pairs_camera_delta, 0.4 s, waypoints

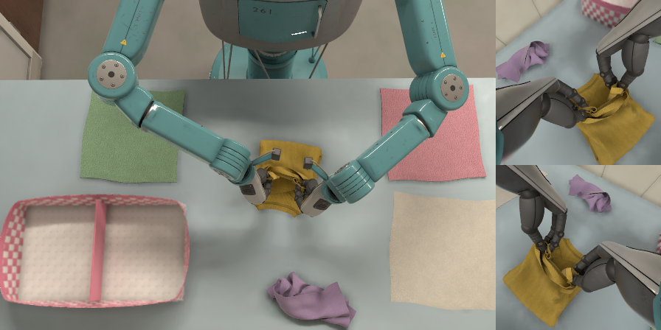R 45 29 1223, 32 -31 90, 4 95 31, 0, tips 13 45 123, 21 54 125, 4 53 125. L 137 51 1217, -15 -38 92, 29 -90 -32, 0, tips 16 -43 123, 27 -53 125, 4 -51 123. Base. Camera 2042, 0 -23 -97

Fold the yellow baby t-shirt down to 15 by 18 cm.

R: position x=-4 y=+23 z=+19 rotation rx=+1.8 ry=+0.3 rz=+1.3 thumb thumb_x=+5 thumb_y=+24 thumb_z=-13 index index_x=-2 index_y=-19 index_z=-9 middle middle_x=+1 middle_y=-8 middle_z=-5 | L: position x=-2 y=+26 z=+21 rotation rx=+1.9 ry=+0.1 rz=-1.4 thumb thumb_x=+3 thumb_y=-24 thumb_z=-12 index index_x=-7 index_y=+16 index_z=-8 middle middle_x=+0 middle_y=+6 middle_z=-3
